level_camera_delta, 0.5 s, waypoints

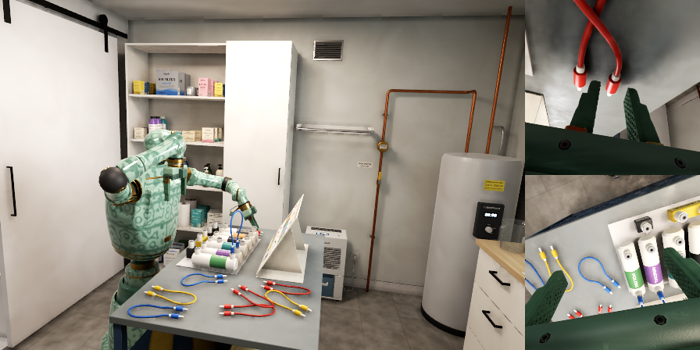R -346 336 1351, 0 100 0, 30 0 95, 110. L -8 609 1777, 49 87 -3, 7 0 100, 29. Base. Camera 642, 1 17 98, 100 -4 0

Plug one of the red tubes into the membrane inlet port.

R500500500 L502520499500499500500
